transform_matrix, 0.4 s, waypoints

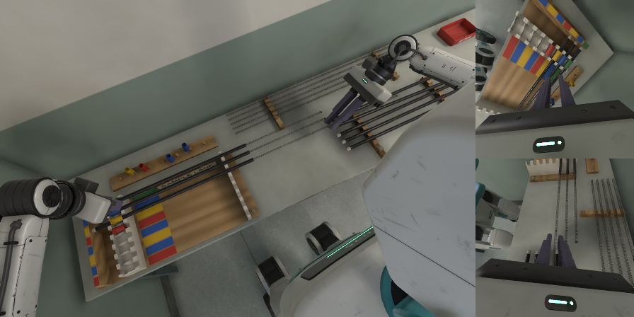R 426 -261 70, -6 67 -74, 97 -15 -21, 17. L 506 401 168, 20 -2 -98, 76 63 14, 20. Base. Camera 201 147 775, 37 -13 -92, -50 -86 -8
right matrix: 0.248 0.967 -0.058 0.426 0.730 -0.147 0.668 -0.261 0.637 -0.208 -0.742 0.070; gripper: 0.017
left matrix: -0.617 0.762 0.196 0.506 0.775 0.632 -0.021 0.401 -0.139 0.139 -0.980 0.168; gripper: 0.020
base: 0.000 0.000 0.000

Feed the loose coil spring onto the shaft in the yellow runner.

right matrix: 0.244 0.968 -0.055 0.426 0.731 -0.146 0.666 -0.262 0.637 -0.203 -0.744 0.071; gripper: 0.000
left matrix: -0.616 0.764 0.195 0.506 0.776 0.630 -0.019 0.401 -0.137 0.140 -0.981 0.168
base: -0.001 0.000 0.000
